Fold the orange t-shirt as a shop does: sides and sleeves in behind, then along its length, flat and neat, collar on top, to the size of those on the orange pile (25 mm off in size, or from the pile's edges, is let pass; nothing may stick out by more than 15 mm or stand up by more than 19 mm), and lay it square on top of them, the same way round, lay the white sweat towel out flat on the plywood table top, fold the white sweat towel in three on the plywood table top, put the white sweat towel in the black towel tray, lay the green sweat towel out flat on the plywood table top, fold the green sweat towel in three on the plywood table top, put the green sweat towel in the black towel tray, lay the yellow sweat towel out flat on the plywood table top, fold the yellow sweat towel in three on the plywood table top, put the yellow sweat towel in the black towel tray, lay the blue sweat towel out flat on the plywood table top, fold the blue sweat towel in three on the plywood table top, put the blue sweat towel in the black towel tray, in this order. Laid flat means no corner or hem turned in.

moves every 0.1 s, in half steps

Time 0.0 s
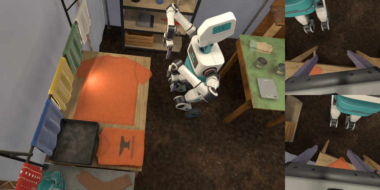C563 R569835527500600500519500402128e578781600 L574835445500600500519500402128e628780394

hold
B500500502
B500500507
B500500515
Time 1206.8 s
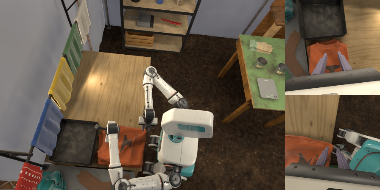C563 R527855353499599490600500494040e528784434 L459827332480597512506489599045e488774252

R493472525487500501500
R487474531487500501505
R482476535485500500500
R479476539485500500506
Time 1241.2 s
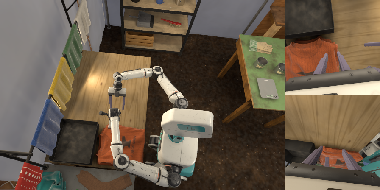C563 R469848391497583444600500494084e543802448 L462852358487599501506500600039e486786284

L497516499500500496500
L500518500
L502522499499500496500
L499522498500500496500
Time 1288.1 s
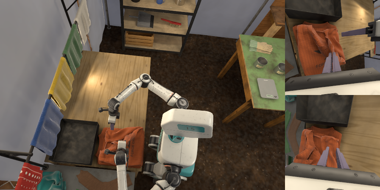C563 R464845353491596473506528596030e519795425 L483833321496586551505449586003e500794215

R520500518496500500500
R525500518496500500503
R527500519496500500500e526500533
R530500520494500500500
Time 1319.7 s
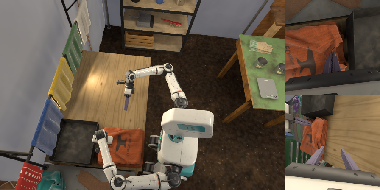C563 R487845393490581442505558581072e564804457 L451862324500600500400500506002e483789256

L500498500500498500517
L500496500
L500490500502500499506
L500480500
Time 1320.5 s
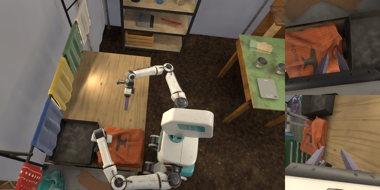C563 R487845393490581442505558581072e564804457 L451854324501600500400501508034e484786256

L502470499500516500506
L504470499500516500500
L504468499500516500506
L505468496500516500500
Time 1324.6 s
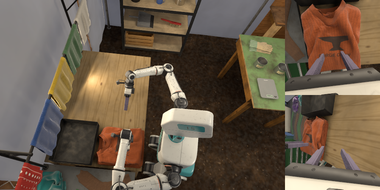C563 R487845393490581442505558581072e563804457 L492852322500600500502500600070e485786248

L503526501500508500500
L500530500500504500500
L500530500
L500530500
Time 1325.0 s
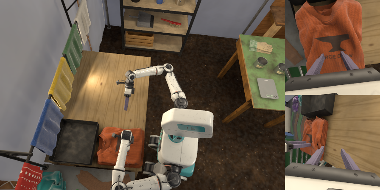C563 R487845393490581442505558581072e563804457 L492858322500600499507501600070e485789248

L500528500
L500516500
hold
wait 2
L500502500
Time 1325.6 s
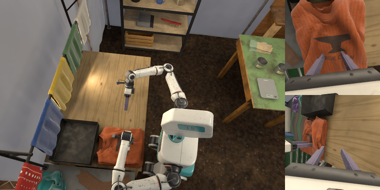C563 R487845393490581442505558581072e563804457 L492862322500600499506501600070e484791248

L500504500
hold
L500504500
L500506500
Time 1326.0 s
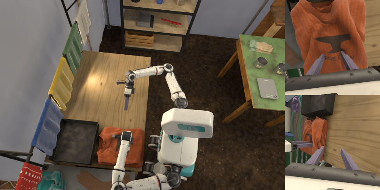C563 R487845393490581442505558581072e563804457 L492862322500600500506501600070e484792248

hold
L500504500
L500504500
L502504499
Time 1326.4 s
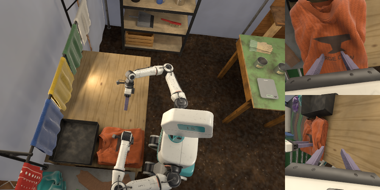C563 R487845393490581442505558581072e563804457 L492863322500600500506500600070e484792248

L506504498
L508506499
L508504499
L508502499
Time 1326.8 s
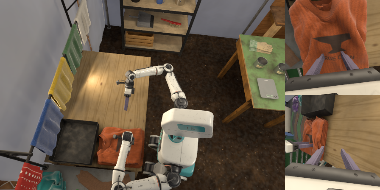C563 R487845393490581442505558581072e563804457 L493864322500600500506500600070e484792248

L508502499
L509502501
L509502501
L509504501
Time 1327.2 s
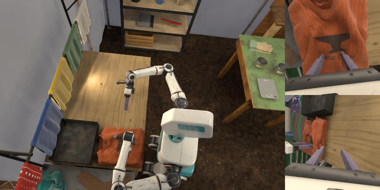C563 R487845393490581442505558581072e563804457 L495864322500600499506501600070e484792248

L508504499
L508502499
L508502499
L509504501
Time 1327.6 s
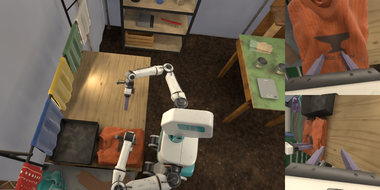C563 R487845393490581442505558581072e563804457 L496864322499600500506501600070e484792248

L509504501
L511504500
L510504498
L510504498
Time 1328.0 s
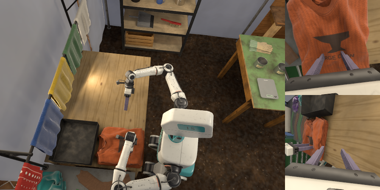C563 R487845393490581442505558581072e563804457 L498864322499600499506501600070e484792248

L511504500
hold
L506502500
hold
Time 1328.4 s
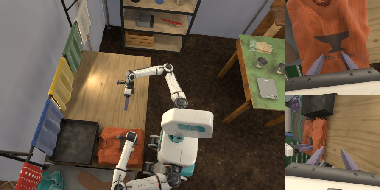C563 R487845393490581442505558581072e563804457 L499864322499600499506501600070e484792249

hold
L502504499
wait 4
L502488499499500498505
L502476499501498497509
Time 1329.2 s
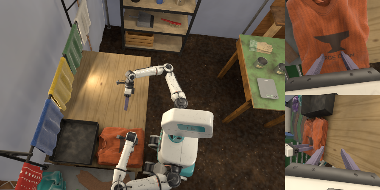C563 R487845393490581442505558581072e563804457 L499863322500600499507501600070e484792249

L500468500
L498464501502500499515
L498458501
L496456501500500500508
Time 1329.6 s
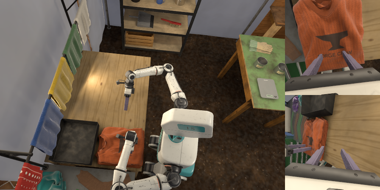C563 R487845393490581442505558581072e563804457 L499856322500600500506500600085e485788247

L493454503
L490452506500500500509
L485452510
L482452514499500503508
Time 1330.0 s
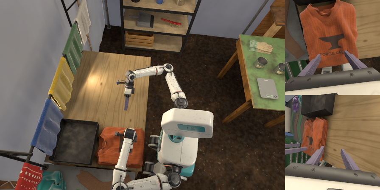C563 R487845393490581442505558581072e563804457 L497845323500600501506499600102e486784248

L478454515
L475456519501500502507
L473460519501500502500
L471462520501500502506
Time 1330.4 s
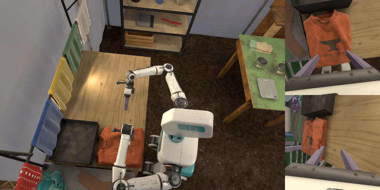C563 R487845393490581442505558581072e563804457 L492836327499600500506500600117e486779252

L471466520
L473470519501500502505
L474474517
L478478515
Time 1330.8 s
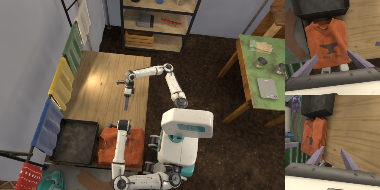C563 R487845393490581442505558581072e563804457 L486829331498600501506500600128e487776257

L489488509
hold
hold
L497500486499500503500
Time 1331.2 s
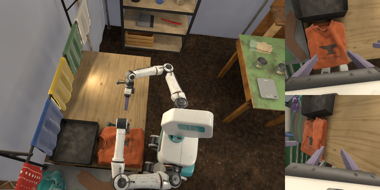C563 R487845393490581442505558581072e563804457 L484827332498600501506499600128e487775258

L495498472
L495498461
L495498455
L494498453
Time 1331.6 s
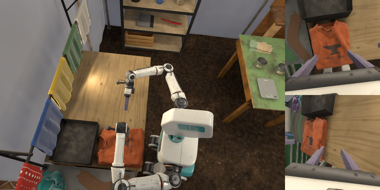C563 R487845393490581442505559581072e563804457 L483827324497600500506500600128e487776251

L493498455499500503500
L494498459
L495498467
L497500482
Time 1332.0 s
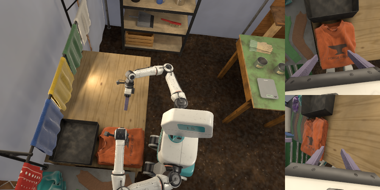C563 R487845393490581442505559581072e563804457 L482826315495600500506500600128e489777243

hold
hold
L500500500
hold
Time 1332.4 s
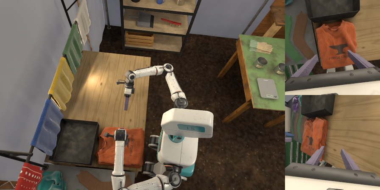C563 R487845393490581442505558581072e563804457 L482826315496600500506500600128e489777242

R499498496502504499500 L499500498
R497494488505508496500 L500500496
R494492481506510493500 L500500494
R492492475507512491500 L500500494
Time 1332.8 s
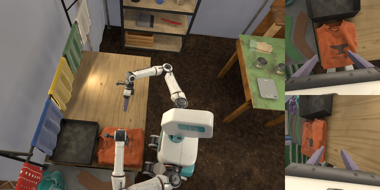C563 R486844390489583446512555582072e561804456 L482826314496600500506500600128e489777241

R492492475509514490503 L500500496
R493492473509516490500 L500500494
R493492473509518490500 L499500492
R492492471509518490500 L501500491
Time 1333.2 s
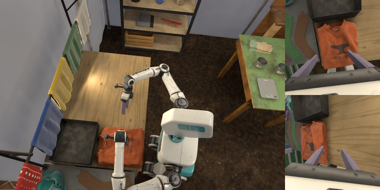C563 R484842385489588453527548584075e555802454 L482826312496600500506500600128e490777240

R492492469511518489500 L501500493
R491494467511520489500 L499500492501500497500
R490494465512520487503 L499502492
R490496465512520487500 L499502492
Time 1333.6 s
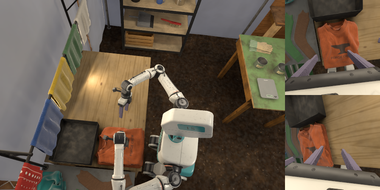C563 R482841377492592462543538582078e545799450 L482827311497600500506500600128e490778238

R489496463512522487500e450474468 L501500491
R489498463512524487500 L500500489
R491498461513524488500 L500500489
R491500461513524488500 L498500490
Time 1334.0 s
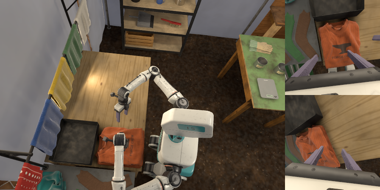C563 R480840369495596472560525576078e535794442 L482827308497600500506500600128e491778236

R488502460511526491503 L498500490
R488504455512528493500 L500500489
R489506451511528496500 L500500489
R488508449511528496500 L500500489
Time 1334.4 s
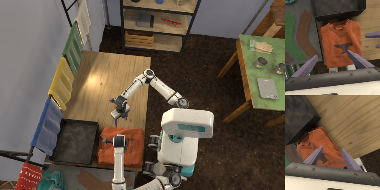C563 R478841359495598482576515564081e525790432 L481826306497600500506500600128e491779234

R488510453511528496500e462478444 L500500489e507496486
R488512455513526495500 L499500487e510490487
R491512461511526496500 L500500489e508492488
R490514465511526496500 L499500492e505496491
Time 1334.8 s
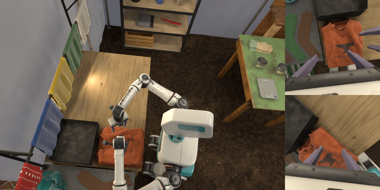C563 R475844350497600492588507548081e517786420 L481827304497600500506500600128e493777231

R491516473511524496503 L499500492
R496518480509524494500 L499500492
R497518488507520497500 L500500494
R500520496506512498500 L500500496
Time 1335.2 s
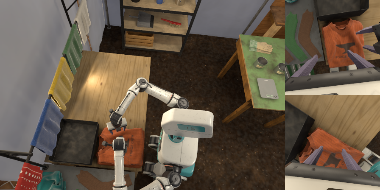C563 R474848346499600499594501533083e513786411 L481827302497600500506500600128e494777230

R499524498504506499500 L500500496
R500528500 L500500496
R500532500 L499500496
R500534500 L499500496
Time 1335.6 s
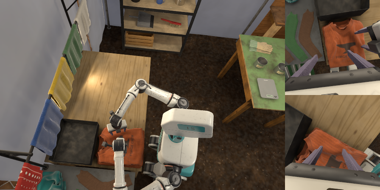C563 R474854346500600501595500532084e512789410 L481827301497600500506500600128e494778229

R500534500
R500530500 L501500497
R500522500
R500510500
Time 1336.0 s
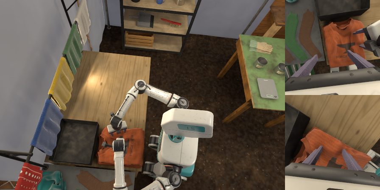C563 R474860346500600500595500532084e512792411 L481827301497600500506500600128e494778229

hold
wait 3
R499502503
hold
hold
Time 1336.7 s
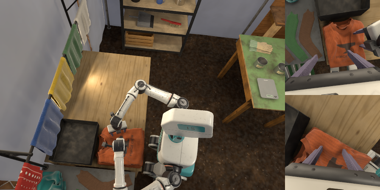C563 R474860346500600500595500532084e512792411 L481827301497600500506500600128e494778229

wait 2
R500504500
R500506500
R500508500
R500508500
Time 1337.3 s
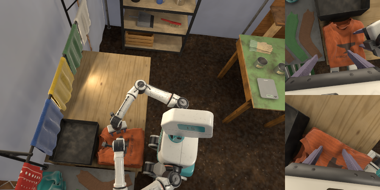C563 R474861346500600500595500532084e512793411 L481827301497600500506500600128e494778229

hold
hold
R502504499
hold
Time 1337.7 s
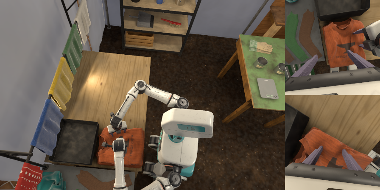C563 R474862346500600500595500532084e512793411 L481827301497600500506500600128e494778229

R500504500
R498504501
R500504500
R500504500
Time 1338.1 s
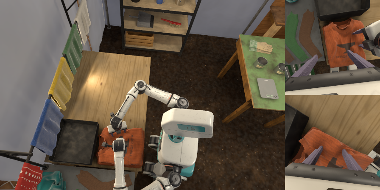C563 R474862346500600500595500532084e512794411 L481827301497600500506500600128e494778229

R500504500
R500504500
R499504503
R500504504
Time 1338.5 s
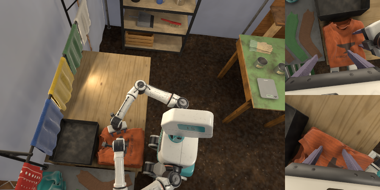C563 R474863346500600500595500532084e512794411 L481827301497600500506500600128e494778229

R500504504
R500504504
R500506506
R500506506
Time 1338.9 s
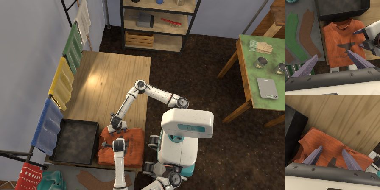C563 R474863347500600500595500532084e512794412 L481827301497600500506500600128e494778229

R500504506500502500500
R499504507
hold
R500504504
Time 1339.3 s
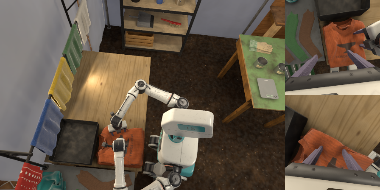C563 R475864348500600500595500531084e512794413 L481827301497600500506500600128e494778229

hold
hold
hold
R499488503
R499476503
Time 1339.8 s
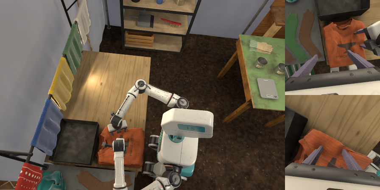C563 R475863348500600500595500531084e512794413 L481827301497600500506500600128e494778229

R499466503
R500462500500498500500
R499462498
R500466500
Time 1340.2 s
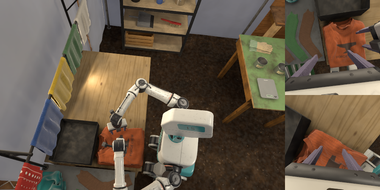C563 R474854348500600500595500532084e513791413 L481827301497600500506500600128e494778229

R501472502497500499500
R501476504490500497500
R502478510488500496500
R502482516485500495500
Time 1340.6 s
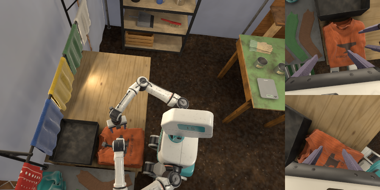C563 R475849349502600493595500532084e514790416 L481827301497600500506500600128e494778229

R503484523485500495500
R506484530484500493500
R507484538484500493500e526506543
R506488543484500493500e529508544
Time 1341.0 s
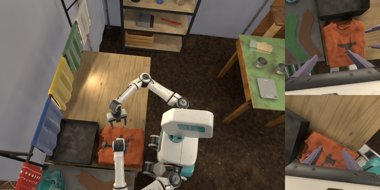C563 R476845357506598481595500532084e519791424 L481827301497600500506500600128e494778229

R507488545485500495500e531510544
R509490548485500495500e532510543
R508494551485500495500
R508494551487500494500
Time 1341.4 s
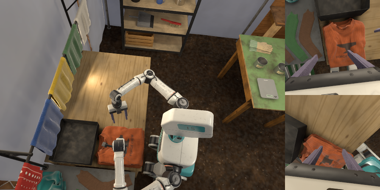C563 R477844367510595470595500532084e526794434 L481826301497600500506500600128e494778229

R508496551490500496500
R509498548490500497500
R506498543490500497500
R506498536492500497500
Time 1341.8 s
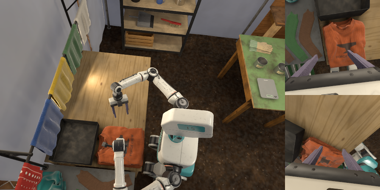C563 R479843377512592463595501532084e533797441 L481827301497600500506500600128e494778229

R505500522
hold
hold
R499500498500500500500
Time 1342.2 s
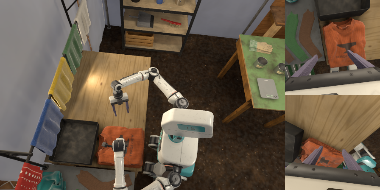C563 R479843379513592462595500532084e534797442 L481827301497600500506500600128e494778229

hold
hold
R493500494502500499496 L489506500500500500492
R487500488504502500491 L478512500500500500482
R482500483507504501500 L474516500
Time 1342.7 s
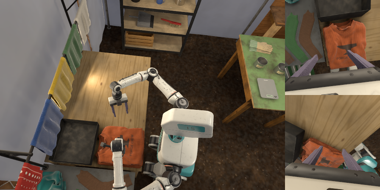C563 R478843377512592464595500531082e532797440 L478828301497600500506500600126e494779229

R480500482508504503485 L472516500499500498470
R479500480508504503500 L468518502
R478500477510506503493 L468520502500500500487
R477500475510506503500 L468522502500500500500
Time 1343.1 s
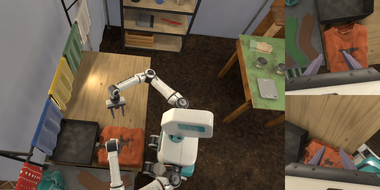C563 R473843373509595470596500527062e528795436 L472832301498600500506500600085e492781230

R476500473510506503493e475482471 L467522503501500497485
R474500474510506504500 L464524502
R474500472510506504492 L466524501500500500487
R476500467512506502500 L468524502
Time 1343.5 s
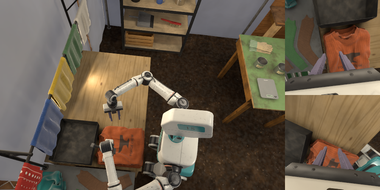C563 R468843366506597477597500523047e522792429 L464837302499600500506500600057e491784232

R473500466512506504494 L468524502500502500490
R472504462512506504500 L467524503
R470508458514508503494 L465524503500500500490
R471514456514508503500 L467524503
